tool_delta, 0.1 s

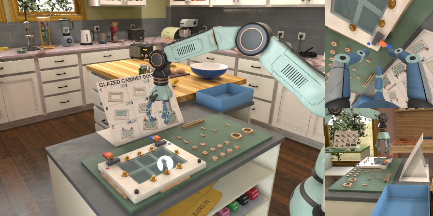R -6 436 1035, -1 100 1, -63 -1 78, 50, tips 0 -34 147, 28 16 147, -28 16 147. Base. Camera 586, 0 35 94, 100 0 0

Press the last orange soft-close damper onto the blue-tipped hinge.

R471487462500500500515t500494500i507504500m493504500 B500500500
